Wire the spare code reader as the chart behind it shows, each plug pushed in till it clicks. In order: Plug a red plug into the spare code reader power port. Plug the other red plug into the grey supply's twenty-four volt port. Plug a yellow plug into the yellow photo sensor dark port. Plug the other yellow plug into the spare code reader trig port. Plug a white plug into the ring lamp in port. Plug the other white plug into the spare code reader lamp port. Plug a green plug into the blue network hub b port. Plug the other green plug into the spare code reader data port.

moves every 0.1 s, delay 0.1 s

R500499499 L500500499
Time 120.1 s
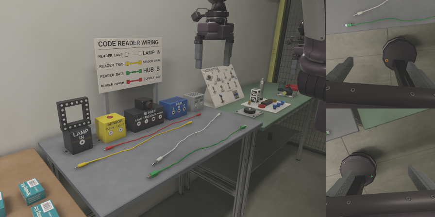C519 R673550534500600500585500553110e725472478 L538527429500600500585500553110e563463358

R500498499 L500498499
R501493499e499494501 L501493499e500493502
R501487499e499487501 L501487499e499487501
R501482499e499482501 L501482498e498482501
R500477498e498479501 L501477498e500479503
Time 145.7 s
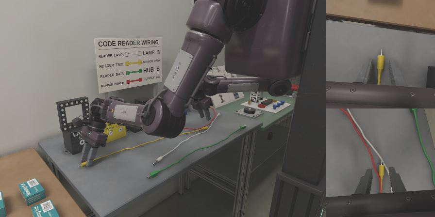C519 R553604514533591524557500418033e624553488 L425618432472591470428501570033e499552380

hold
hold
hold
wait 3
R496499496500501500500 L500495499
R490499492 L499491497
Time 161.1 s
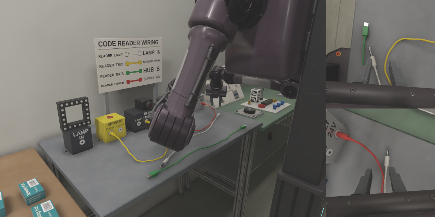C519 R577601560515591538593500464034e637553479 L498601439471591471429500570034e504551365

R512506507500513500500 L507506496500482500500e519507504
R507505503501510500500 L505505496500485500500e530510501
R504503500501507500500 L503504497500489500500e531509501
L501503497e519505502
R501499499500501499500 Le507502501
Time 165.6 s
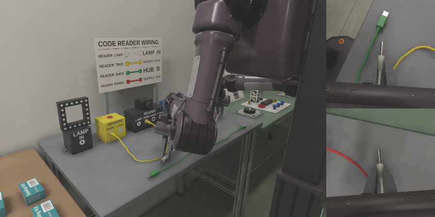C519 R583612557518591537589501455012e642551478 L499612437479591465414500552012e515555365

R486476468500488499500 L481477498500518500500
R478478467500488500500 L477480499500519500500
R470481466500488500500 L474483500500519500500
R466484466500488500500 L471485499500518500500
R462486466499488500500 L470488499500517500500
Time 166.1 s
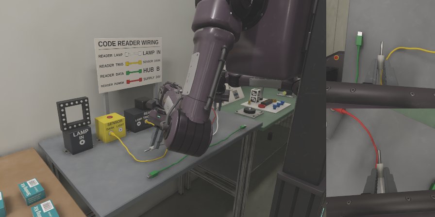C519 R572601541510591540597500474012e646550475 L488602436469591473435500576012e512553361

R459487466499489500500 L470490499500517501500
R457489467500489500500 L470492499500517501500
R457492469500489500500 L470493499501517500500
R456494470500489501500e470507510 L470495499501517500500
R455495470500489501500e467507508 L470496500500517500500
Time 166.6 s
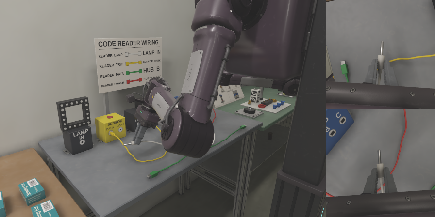C519 R547596522501591542600500497012e635552484 L470598436462591487466500594012e512551356

R454496470499489500500e465506508 L470498500500517500500
R454497472499489500500e463504506 L470500500500517500500
R454499473500488501500e462503505 L471500501500517501500
R454501474500487501500e462501503 L471501502500518501500
R455502476499487500500e462499502 L472502502500518500500
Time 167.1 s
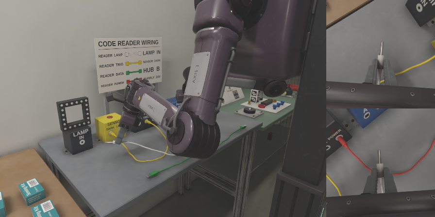C519 R523595508493591541599500517012e619554487 L454598437459591498495500600012e514552356

R458502478499488500500e464497500 L474503502501518500500
R461504480500488501500e467496500 L476504503501518500500
R463505483500488501500e470496500 L477505503500518501500
R466506486500488501500e473495500 L480506504500518501500e487500507
R470507488500488501500e476494500 L482506504500518500500e485498506
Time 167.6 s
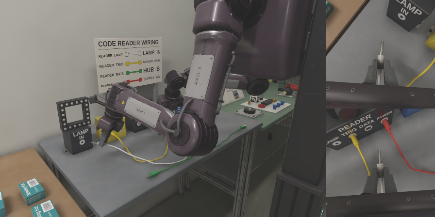C519 R501597497484591538592499539012e600552488 L440601438461591512530500595012e515554361

R473507490499488501500e479493500 L484506505500519500500
R476507492499487500500 L485506505500519500500
R479508495500487500500 L487506506500518500500
R481509498500488501500 L489506507500518500500
R482511501500490501500 L488507509500516500500
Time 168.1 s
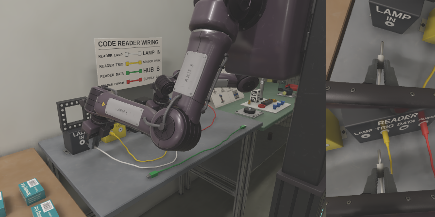C519 R485603493475591533579500562012e587548489 L430605442469591526564500577012e504551363

R483513505500491500500 L487508510501513500500
R485511508 L488506511500508500500
R488508509 L490503511
R495504506 L495500506
hold
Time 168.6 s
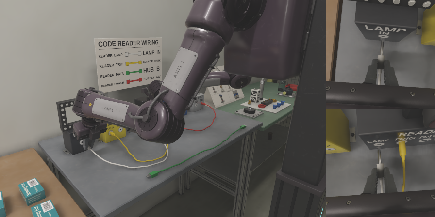C519 R477608496473591530574500568012e580544489 L424609447473591530573500568012e497549368

hold
hold
L501499500
hold
R501500501 L501499501
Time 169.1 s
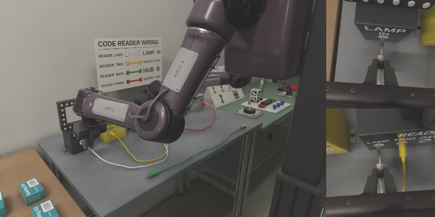C519 R477608496472591531574500568012e581544489 L424609447472591530573500568012e497549368

R502500501 L502499501
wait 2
R502499500
hold
R501499501 L500498501
R499499503500499500500 L499498502
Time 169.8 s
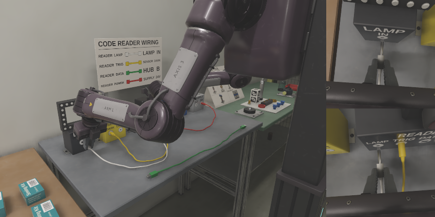C519 R477609496472591531574500568012e581544490 L424609447472591530573500568012e497549368

R497499504 L499499503
R497499504 L498499504
R497499505 L496498505
R496499507 L495498506
R495499507 L496499506
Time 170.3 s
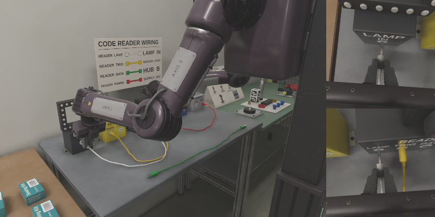C519 R476609498472591530573499568012e579543490 L422608449472591530573500568012e496549370

R495499507 L495499507
R495499507 L495499507
R493499509 L493498509501500501500
R492499510500500501500 L491499511
R491499511 L492498511
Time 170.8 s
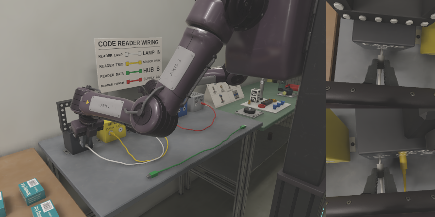C519 R473609501473592530573499568012e575541489 L420609452473592529573500568012e493548374

R490499512 L490499512
R489499513 L489499513
R492499510 L491499511
L494499508
R494499508
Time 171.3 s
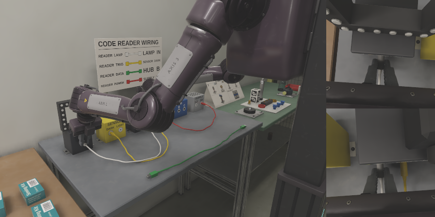C519 R471609503474592529573499569012e572539489 L417609454473592529574500568012e491547378

hold
hold
R499499503 L499499503
R502499499 L502499499
R503499499 L503499498
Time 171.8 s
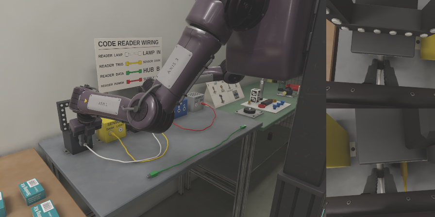C519 R471609503473592529573500568012e572539489 L417609454473592529574500568012e491547377

R503499499
hold
hold
hold
L503499499
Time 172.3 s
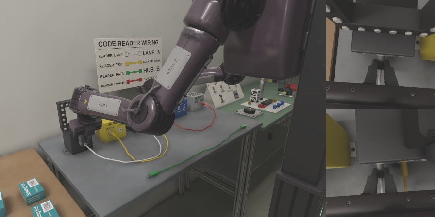C519 R471609503472591530573500568012e574540490 L417609454472591530573500568012e492548375

L504498497
L505498496
hold
hold
hold
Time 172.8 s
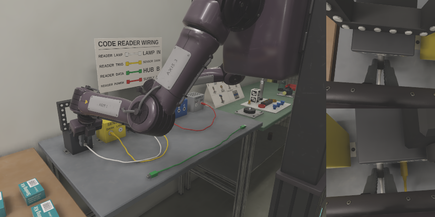C519 R471609503472591530573500568012e575541490 L418609454472591531573500568012e493548374

R501499501500500500522 L503498499500500500522
R500499503 L501498501
hold
hold
hold
hold
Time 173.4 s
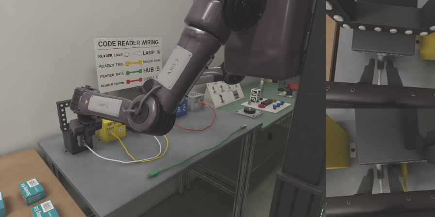C519 R471609504472591530573500568034e574540489 L418608454472591531573500568030e493548375

R501499500 L501499500
hold
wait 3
L501499501
R502498499 L500498502
hold
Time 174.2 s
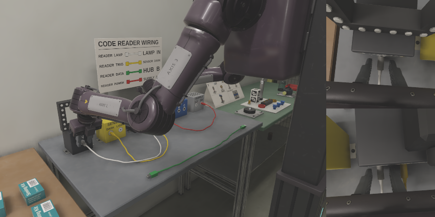C519 R470609504472591530573500568034e574540490 L417608454472591531573500568034e492548375

R502499500
hold
hold
R510493495 L508493494
R520487490500501500500 L516487487500499500500
R532484490500506500500 L523484481499494500500
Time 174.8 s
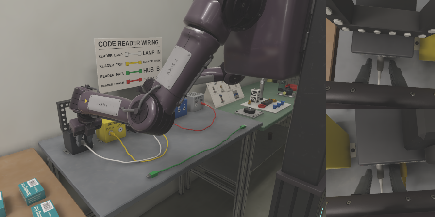C519 R472608503472591530573500568034e576541490 L418607454472591531573500568034e493548375

R541484493500511500500 L528484480500489500500
R548487496500515500500 L530486481500485500500
R551490499500518500500 L530489481500483500500
R554492502500518500500 L530492482500482500500
R555493504500517500500 L531493482500482499500
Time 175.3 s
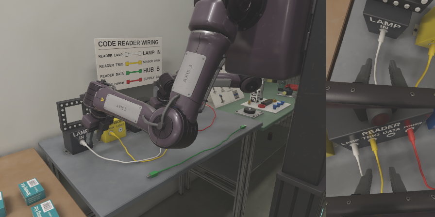C519 R497600500480591536588501548034e600552489 L434599442465591523554500584034e510553364

R556495506500516499500 L531494483500484500500
R556496506500516499500 L531495485499485500500
R556497507500516500500 L531497485499485500500
R556498508500515500500e541499495 L530498486500485500500
R556499509500515499500 L530498486500486500500
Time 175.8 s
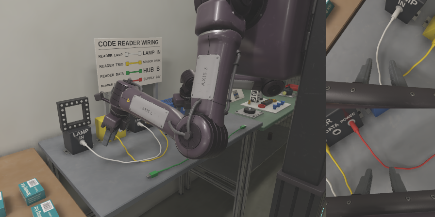C519 R527597504491591540598501521034e624553487 L451597434460591511526500596034e521552353

R556499508500515499500 L530498486500486500500
R556500509500515499500 L529500486500485500500
R555501509501514500500 L529500487500485500500
R554501509501514500500 L529501487500485500500
R554501510500515499500 L529502487500485500500
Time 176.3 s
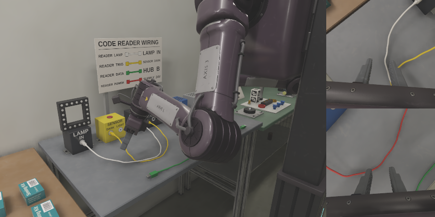C519 R554597508501591541600501496034e643549485 L465597427459591501501499600034e520546343

R554503510500516499500 L529503487500485500500e491493492
R554504510500517500500 L528503488500484500500e493496496
R553504509500518500500 L527504489500482500500e494497498
R550505509501518499500 L527505488500481499500e495498500
R544506508501518499500 L524506490500481499500e498501502
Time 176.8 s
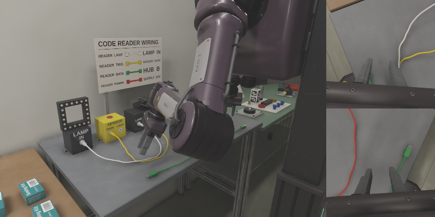C519 R583599514513592538594500466034e664539475 L480599420460591488471499596034e514541338

R538507507500518500500 L520507491500482500500e501504505
R530507504500518500500 L516508492500482500500e504505506
R522507502500518499500 L512508494500482500500
R513506501500514499500 L508506496500486500500
R506505500501510500500 L504505498500490500500
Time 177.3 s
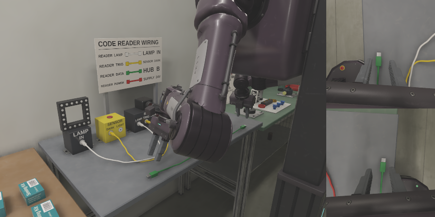C519 R602603517526592531577500436034e668536463 L490603416467591476439499579034e515543340

R502502499501505500500 L502503499500495500500
L501500499
hold
hold
hold
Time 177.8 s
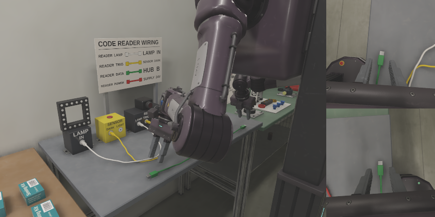C519 R603604517529591529571500429034e668537463 L492604416470591472432500573034e516544341

L500500499
R500500500 L499501499
L499501498
R500500499
hold
hold
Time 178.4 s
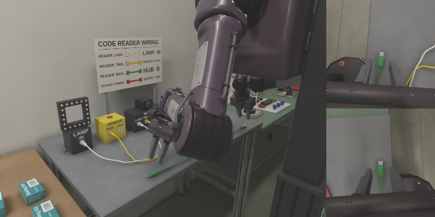C519 R603604517529591529571500429034e668537463 L491604415470591472432500574034e516544341

R500508500500502500500 L500509499500502500500
R499518500500504500500 L499518500500504500500
R499525500500504500500 L499525500500505500500
R500527500500503500500 L499527500500505499500
R501521499 L500522500
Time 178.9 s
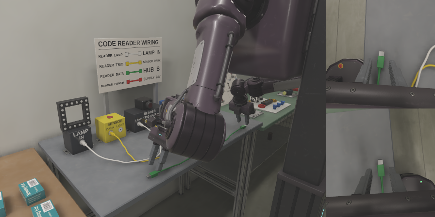C519 R603613518531591527567500426034e665539465 L491613416468591474437500577034e513543342

R500513498 L501513499
R501506498 L501506499
hold
hold
R500499500500500500466 L500499499500500500466
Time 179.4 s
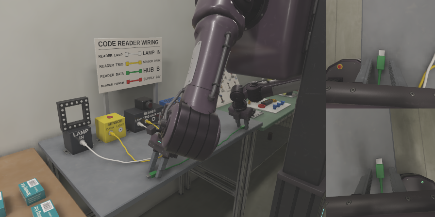C519 R603618518531591527567500426034e664540467 L491618416468591474438500578034e511544343

hold
hold
hold
hold
hold
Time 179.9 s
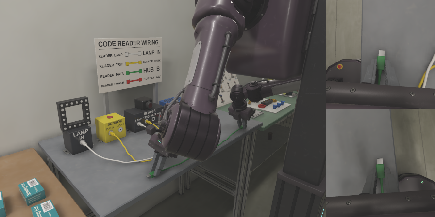C519 R603618518531591527567500426015e664540467 L490618416468591474438501578015e511544343

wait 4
L502499500
hold
hold
hold
R498490500500497501500 L500490502501503500500
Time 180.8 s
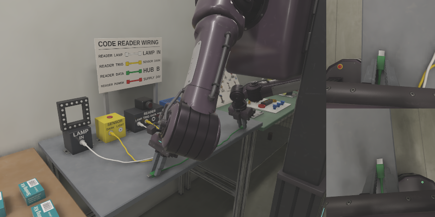C519 R603618518531591527567500426015e664540467 L491618416468591474438501578015e511544343

R495479501500493501500 L501479506500507500500
R490473503500488500500 L502473514500512501500
R484473506500483500500 L503473523500516501500
R477475508500482500500 L504475532500517500500
R472478510501482500500 L506478539500517499500e502516526
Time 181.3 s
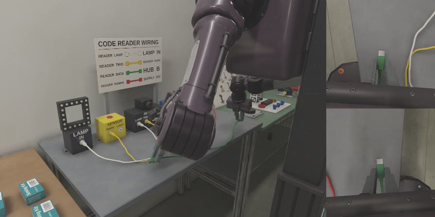C519 R597606520524591533581500441015e666538467 L492606424463591481455500589015e509543344

R468482511501481500500 L507483545500517500500e501518533
R466486511500481500500 L507486548500517500500
R464489511499482500500 L507489551500518500500
R463491512500482500500 L507492551501518500500
R462494512500481501500 L506495552501517500500
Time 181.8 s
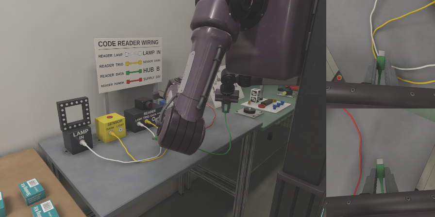C519 R578598526512591539596500473015e658544472 L495598450459591494487501599015e508552362

R461497512500481501500 L506497552501517499500
R463500512500482500500 L506499551501517499500
R464501512500481500500 L506501549501518500500
R465503511500481501500 L505504547500518500500
R467504511500482501500 L504505544500517500500
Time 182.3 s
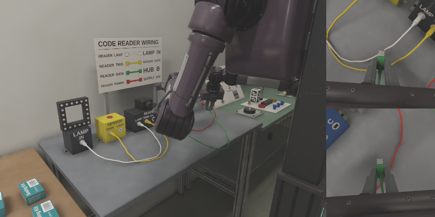C519 R558598534497591541600500508015e644551476 L498598479460591508520500598015e506555385

R469506511500481501500e478505511 L503506540501517499500
R472507510500481501500e480503512 L501507536501518499500
R475507510500482500500e482502511 L500508533501518500500
R476508509500482500500e482502510 L499508530501517500500
R479508508500481500500 L498508526501517499500
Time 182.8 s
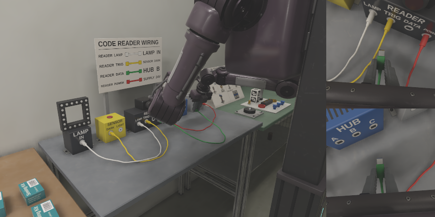C519 R540603541481591536589500545015e631554483 L498603502465591522553500584015e500549403

R481508508500482501500 L497509523501517499500
R481509511500484501500 L494510522501516500500e487486518
R481509513500486500500 L491509522500513500500
R483507513500492500500 L488507518500507500500
R487504512 L489504513
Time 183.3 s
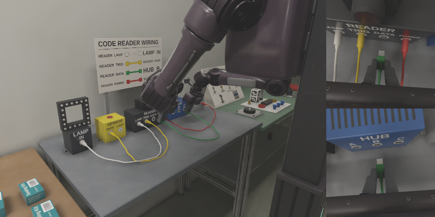C519 R530608547472591530574500568015e622552490 L494608514472591530573500568015e495543412

R494501506 L494501506
hold
R501498498
hold
hold
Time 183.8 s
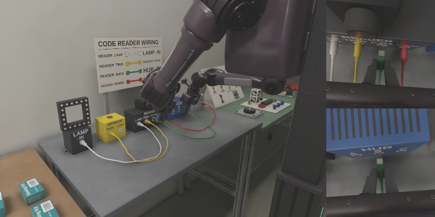C519 R528608549472591530574500568015e621552491 L493609516472591530573500568015e495543414

hold
R499499499 L499499499
R499499498
L499499498
hold
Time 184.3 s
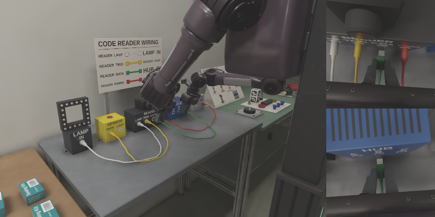C519 R528609549472591530574500568015e620552491 L492609516472591530573500568015e495542414

hold
hold
R499499502500499500500 L499499501500501500500
R496499505 L498498503
R495499505 L497498504
R495499504501500500500 L496499504
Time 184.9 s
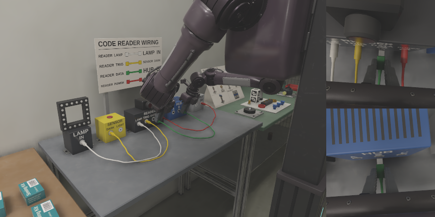C519 R526609551472591529573501568015e619552492 L491609518472591530574500568015e495542415

R495499504 L495499504
R495499505 L494498505
R493499507 L493499507
R492499508 L492499508
R491499509 L492499508
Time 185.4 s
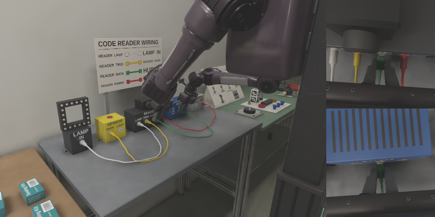C519 R525608553473592530573500568015e615551494 L489608519472592529574501568015e496540418

R490499511 L491500510
hold
hold
R497500502 L498500502
R502500498 L502500498
